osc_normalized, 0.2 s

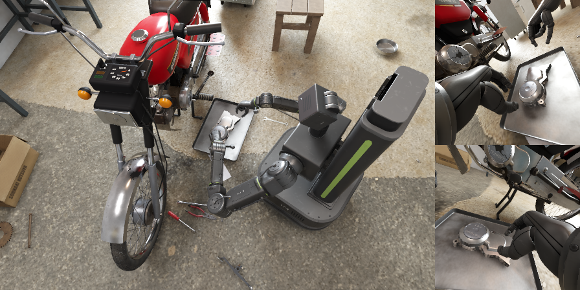R 517 -107 175, 15 38 -91, 98 3 17, 14, tips 12 21 104, 13 59 105, 6 36 62, -8 34 55, -18 32 50. L 510 107 191, 19 -24 -95, -74 60 -30, 30, tips 13 -18 105, 20 -60 106, 5 -61 105, -8 -33 55, -18 -33 50. Base. Camera -48 653 1551, 35 -33 -88, -78 -62 -7

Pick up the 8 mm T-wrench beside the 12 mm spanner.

[0.000, 0.000, 0.000, 0.000, 0.000, 0.000, 0.65, 0.000, 0.000, 0.000, 0.000, 0.000, 0.000, 0.000, 0.000, 0.000, 0.000, 0.000, 0.000, 0.000, 0.000, 0.000, 0.000, 0.000, 0.000, 0.000, 0.000, 0.000, 0.25, 0.000, 0.000, 0.000, 0.000, 0.000, 0.000, 0.000, 0.000, 0.000, 0.000, 0.000, 0.000, 0.000, 0.000, 0.000, -0.029, -0.032, -0.199]
